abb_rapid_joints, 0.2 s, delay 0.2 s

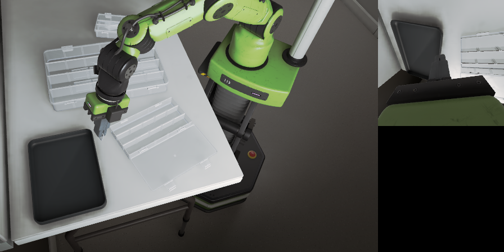R joints 15 51 -25 73 -24 38 -72, 538 -237 84, 27 -14 -95, -84 44 -30, 0. Torso joints 219. Camera 893 104 802, -55 -16 -82, -43 89 12
MoveAbsJ [14.7,51.2,-24.5,72.6,-24.0,37.5,-71.6], vmax, fine, tool0;
g_MoveTo 0.4;
Set_torso [219.0];

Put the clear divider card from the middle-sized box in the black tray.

MoveAbsJ [17.2,60.6,-24.1,63.6,-20.8,25.6,-71.8], vmax, fine, tool0;
g_MoveTo 0.0;
